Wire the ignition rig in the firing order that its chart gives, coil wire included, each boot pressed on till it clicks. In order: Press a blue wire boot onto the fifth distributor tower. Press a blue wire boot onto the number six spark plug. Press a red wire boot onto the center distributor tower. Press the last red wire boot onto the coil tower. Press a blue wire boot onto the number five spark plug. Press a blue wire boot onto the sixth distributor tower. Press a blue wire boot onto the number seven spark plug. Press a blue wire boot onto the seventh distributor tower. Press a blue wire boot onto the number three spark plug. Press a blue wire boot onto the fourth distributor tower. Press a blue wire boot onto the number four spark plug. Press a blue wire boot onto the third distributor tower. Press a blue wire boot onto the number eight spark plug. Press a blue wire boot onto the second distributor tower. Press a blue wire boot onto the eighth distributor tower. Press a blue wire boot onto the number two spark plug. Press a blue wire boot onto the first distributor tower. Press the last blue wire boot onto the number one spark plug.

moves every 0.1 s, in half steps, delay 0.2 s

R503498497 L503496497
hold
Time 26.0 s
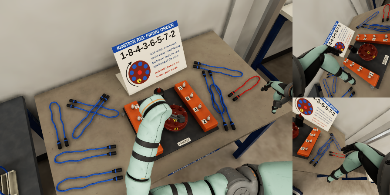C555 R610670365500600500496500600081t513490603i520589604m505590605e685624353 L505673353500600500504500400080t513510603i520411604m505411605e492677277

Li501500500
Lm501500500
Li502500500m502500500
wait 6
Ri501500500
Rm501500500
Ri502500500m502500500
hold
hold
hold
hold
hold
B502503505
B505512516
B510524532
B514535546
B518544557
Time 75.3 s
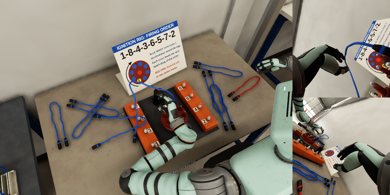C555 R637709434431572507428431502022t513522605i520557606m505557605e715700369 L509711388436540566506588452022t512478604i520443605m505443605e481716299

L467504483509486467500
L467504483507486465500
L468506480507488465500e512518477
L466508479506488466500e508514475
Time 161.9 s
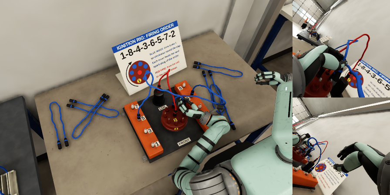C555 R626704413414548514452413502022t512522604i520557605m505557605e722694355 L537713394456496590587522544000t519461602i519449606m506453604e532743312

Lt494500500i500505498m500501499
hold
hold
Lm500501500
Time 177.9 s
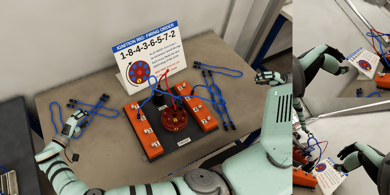C555 R626703413414548514452413502022t512522604i520557605m505557605e714692349 L431693358541562567488577437022t513478604i520443605m506443605e460660271

R529498512 B500516500
R529498512 B500516500
R532498513 B500516500
R529498512 B500515500
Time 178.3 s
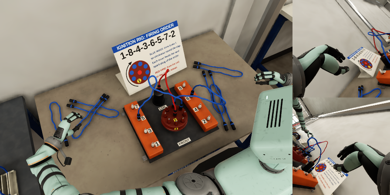C555 R626703413414548514451413502022t512522604i520557605m505557605e708691346 L424693354541562567488577437022t513478604i520443605m506443605e453660268

R526498512 B500514500
R525498511 B500514500
R523498509 B500513500
R522496508 B500511500
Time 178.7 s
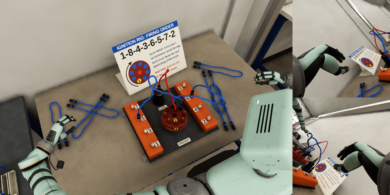C555 R626704413414548514452413502022t512522604i520557605m505557605e702690344 L419693352541562567488577437022t513478604i520443605m506443605e448660265

R519496507 B500509500
R518498506 B500508500
R514500504 B500507500
R510498502 B500505500
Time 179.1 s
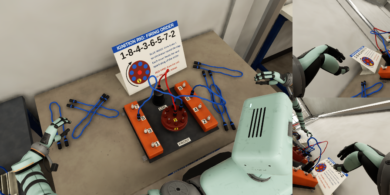C555 R626703413414548514451413502022t512522604i520557605m505557605e699689342 L415693349541561567488577437022t513478604i520443605m506443605e444660263

R506498500
hold
hold
hold
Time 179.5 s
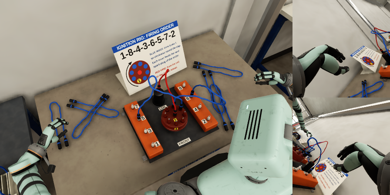C555 R626703413414548514451413502022t512522604i520557605m505557605e697689342 L413694349541561567488577437022t513478604i520443605m506443605e443660263

hold
hold
hold
R502496499 L502496499
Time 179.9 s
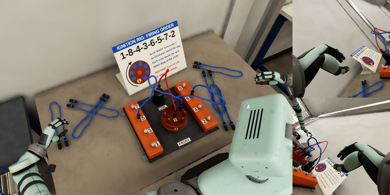C555 R626704413414548514451413502022t512522604i520557605m505557605e697689342 L413693349541562567488577437022t513478604i520443605m506443605e443660263

R502496499e500502500 L502494499e502504499
Re502506499 Le500508497
R500496497e502510499 Le502510496
R500494497e502512499 Le502512493
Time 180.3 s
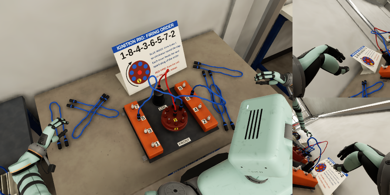C555 R626703413414548514451413502022t512522604i520557605m505557605e698690342 L413693349541562567488577437022t513478604i520443605m506443605e443661263

Re502516499 L502494496e502516493
Re502520499 Le502520493
Re499524498 Le502526493
R502494499e499524498 Le502526493
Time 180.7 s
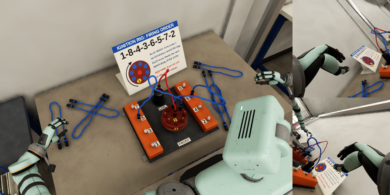C555 R626703413414549514451413503022t512522604i520557605m505557605e698693341 L413693349541562567488577437022t513478604i520443605m506443605e443665261

Re499526498 Le502526496
Re497528500 Le503528497
Re497530500 Le503532497
Re496534501 L502496499e503534497
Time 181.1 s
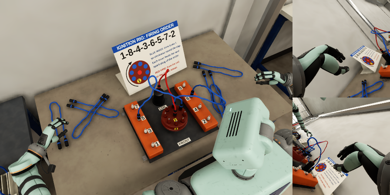C555 R626703413414549514451413503022t512522604i520557605m505557605e698698341 L413693349541562567488577437022t513478604i520443605m506443605e444670259

Re496532501 Le502532499
R500498497e496528501 Le503530500
Re497524503 Le501526502
R502498499e495522504 L502498499e500522503
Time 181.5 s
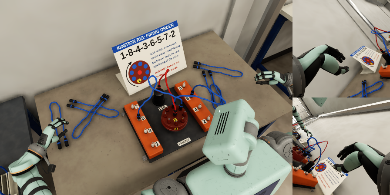C555 R626703413414549514451413503022t512522604i520557605m505557605e697705340 L413693349541562567488577437022t513478604i520443605m506443605e445677259

Re497516503 L502500499e500518503
R502500499 Le498514504
hold
hold
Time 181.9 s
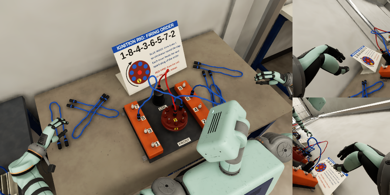C555 R626703413414549514451413502022t512522604i520557605m505557605e696708340 L413693349541562567488577437022t513478604i520443605m506443605e445681259

hold
hold
hold
hold
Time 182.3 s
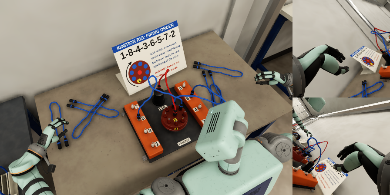C555 R626703413414548514452413502022t512522604i520557605m505557605e696709340 L413693349541562567488577437022t513478604i520443605m506443605e445681259

L500498506501498502500
L497498521505496503500
L493498542509494505500
L489498564514490507500
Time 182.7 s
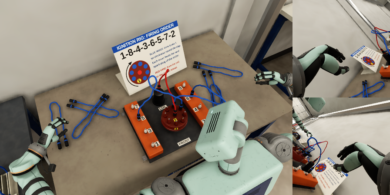C555 R626703413414548514452413502022t512522604i520557605m505557605e696709340 L413693351539561569488578438022t513478604i520443605m506443605e444682260

L485498585516484507500
L484498602518478506500
L484500615519472505500
L485504625517466501500e478540568
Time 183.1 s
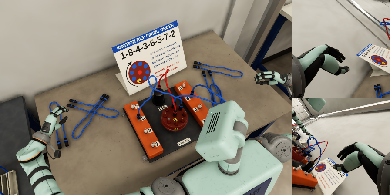C555 R626703413414548514451413502022t512522604i520557605m505557605e696709340 L409693370529554579490584446022t513478604i520443605m506443605e440686270

L486512632513462497500e482544578
L489528637506460492500e488548586
L502544636497458487500
L516566631485460482500
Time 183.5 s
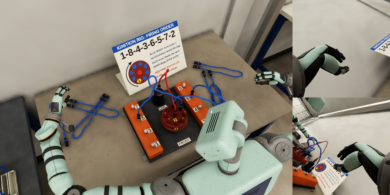C555 R626703413414548514451413502022t512522604i520557605m505557605e696709340 L405696399508546588505588453022t513478604i520443605m506443605e436694286

L532588619469464476500
L552604605460470474500e520558595
L566610585453476472500e528554589
L570608559446480473500e531544581
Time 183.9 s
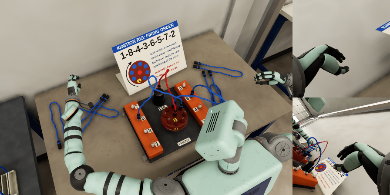C555 R626704413414548514451413502022t512522604i520557605m505557605e696709340 L411716425496563577532574441022t513478604i520443605m506443605e438706307

L565596531444478477500e532530572
L553576510446474480500e531516562
L536552493452470486500e529506554
L519534482456464495500e527500548
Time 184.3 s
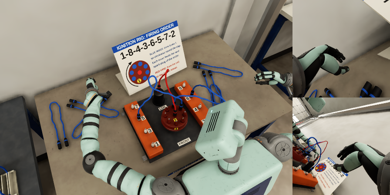C555 R626704413414548514451413502022t512522604i520557605m505557605e696709340 L425738433500589546555539426022t513478604i520443605m506443605e444713321

L508516475463462500500e525494542
L500504472470462504500e524494538
L497492471475466508500e523492533
L497488474479470510500e520492530
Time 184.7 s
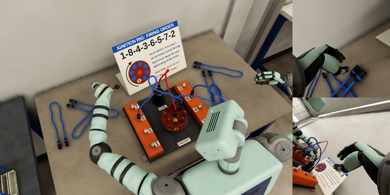C555 R626704413414548514452413502022t512522604i520557605m505557605e696709340 L427744428493598519575518436022t513478604i520443605m506443605e449712329

L498486478485474510500e518494524
L499488483489480509500
L497486487494486508500
L498492491495492504500
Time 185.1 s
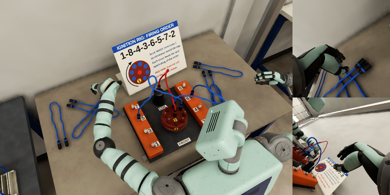C555 R626704413414548514452413502022t512522604i520557605m505557605e696709340 L426742423484599506585517450022t513478604i520443605m506443605e452711334

L499496493498496501500
hold
hold
hold
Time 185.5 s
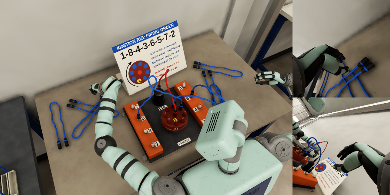C555 R626704413414548514452413502022t512522604i520557605m505557605e696709340 L426741422482598503586517453022t513478604i520443605m506443605e453710335

hold
L493516501499500493500
L486536502497498484500
L478546502496496480500
L477550504495496478500
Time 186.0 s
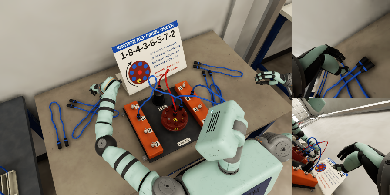C555 R626704413414548514452413502022t512522604i520557605m505557605e696709340 L425745423488599502588512453022t513478604i520443605m506443605e454712336

L483548501497498484500
L493542498499498493500
L497534497
L499524496
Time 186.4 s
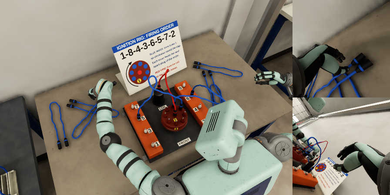C555 R626704413414548514452413502022t512522604i520557605m505557605e696709340 L422756424500600499589500455022t513478604i520443605m506443605e458715340

hold
L500502497
L500500497t500498500i500502500m500502500
Li500501500
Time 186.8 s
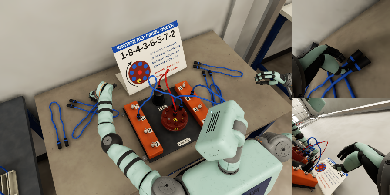C555 R626704413414548514452413502022t512522604i520557605m505557605e696709340 L422760424499600499589500455022t513478604i520443605m506443605e458716340

Lt500494499i500503500m500504499
Lt501489497i500505499m500505498
Lm500505498
Lt501493498i499505499
hold
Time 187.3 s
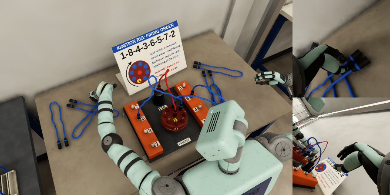C555 R626704413414548514452413502022t512522604i520557605m505557605e696709340 L422760424499600499589500455011t513471603i520446605m506448604e458716340

Lt500498500m500501500
Lt500498500i500502500m500502500
Lt500497500
L500492497t500494498i500504499m499504499
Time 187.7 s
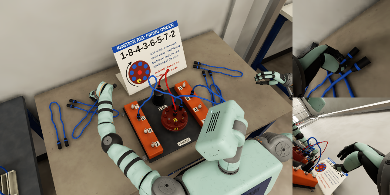C555 R626704413414548514452413502022t512522604i520557605m505557605e696709340 L422760424499600499589500455004t514467602i519450604m506450604e458716340

L500474497t501489496i499506498m499507498
L502460496503504503500t501489496i499507498
L505464496506514510500m500507497
L509472498510524518500t501489496m500507497
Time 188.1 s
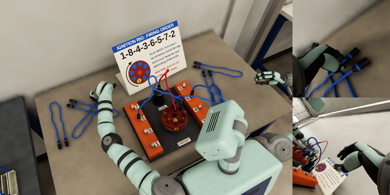C555 R626704414414548514452413502022t512522604i520557605m505557605e696709340 L422757424499600499589500455002t513466602i519451604m505451604e457715339

L514474501511528519500i499507498
L515472503511528519500t501488495m499507497
L518472503512528521500
L522470505512528521500i499508497m499507497
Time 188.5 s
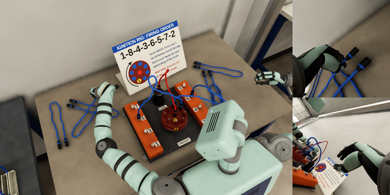C555 R626704413414548514452413502022t512522604i520557605m505557605e696709340 L424751425486599508579515440002t514466602i519451605m506452604e451715331

L524468504511528519500
L524468504511528519500m500508497
L524468504511528519500
L524468504511528519500
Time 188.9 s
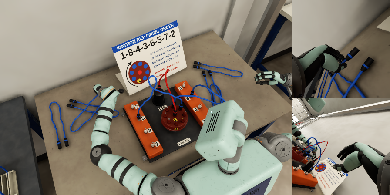C555 R626704413414548514452413502022t512522604i520557605m505557605e696709340 L429743427472593522558535426001t513466602i519452605m505452605e447715325

L525468502512528521500t501487495
L528468502512528521500e489492481
L527468501512528521500
L525466502512528521500
